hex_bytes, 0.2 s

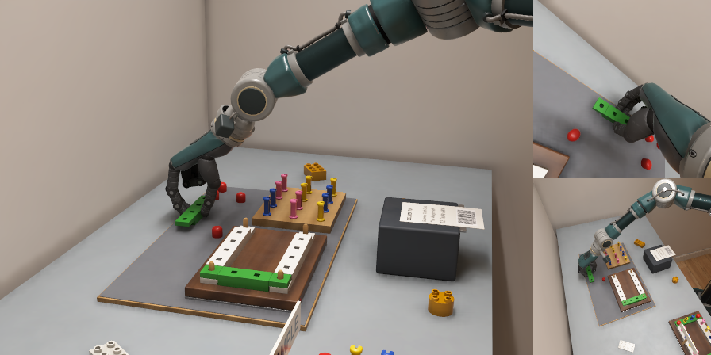R -121 416 1050, 1 100 0, -97 1 26, 18, tips 15 30 124, 24 63 125, 6 63 125, -10 40 62, -21 39 56. Base. Camera 443, 0 33 95, 100 0 0

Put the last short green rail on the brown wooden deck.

8057FD6E3802802819F7B8008008008008008008008008008017FC7EA7FB8017EC800800800
